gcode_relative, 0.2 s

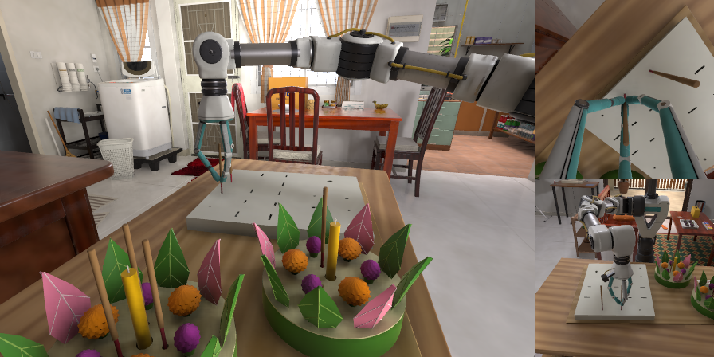R 762 -165 865, 0 0 -100, -95 -30 0, 2, tips 0 -7 200, 6 4 201, -7 4 201. Camera 490 442 1105, 22 -91 -35, -97 -23 0

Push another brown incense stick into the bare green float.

G91 G1 X-0.3 Y-0.1 Z13.0 A0.0 B0.0 C0.0 S0.0
